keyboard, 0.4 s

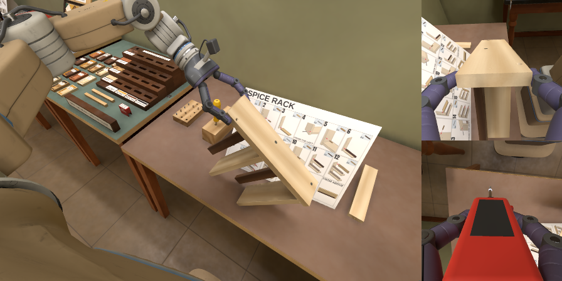R 381 324 56, 0 100 0, -86 0 51, 34, tips 0 -27 145, 0 24 146. L 60 306 379, 71 53 -47, -55 0 -83, 72, tips 0 47 145, 0 -42 146. Base. Camera 676, 0 74 67, 100 0 0

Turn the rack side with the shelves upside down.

R> x15 L> a18 f5 w13 x15
